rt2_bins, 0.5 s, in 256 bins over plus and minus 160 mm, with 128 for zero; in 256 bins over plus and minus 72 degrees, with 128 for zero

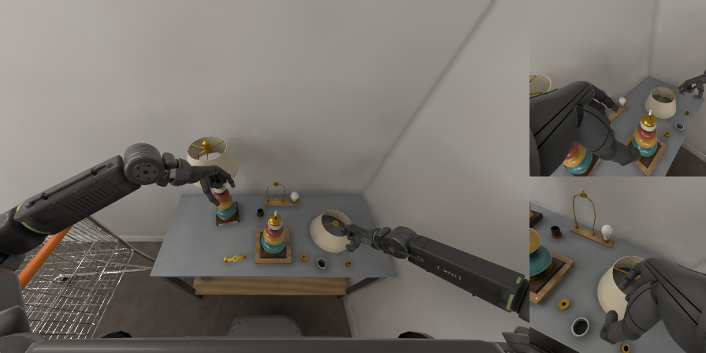R 396 -299 196, -16 41 -90, 98 -1 -18, 21, tips 14 16 90, 14 63 92, 5 36 62, -8 34 55, -18 33 50. L 427 111 461, -29 -48 -83, -89 45 5, 40, tips 13 -3 105, 12 -75 106, 6 -36 62, -8 -34 55, -18 -33 50. Base. Head 0 48. Camera 132 0 858, 67 0 -74, 0 -100 0

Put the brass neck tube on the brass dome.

0 102 82 56 113 115 130 189 128 128 128 128 128 128 128 128 128 128 128 128 128 128 128 139 154 165 125 135 140 128 128 128 128 128 128 128 128 128 128 128 128 128 128 128 128 128 128 128 128 128
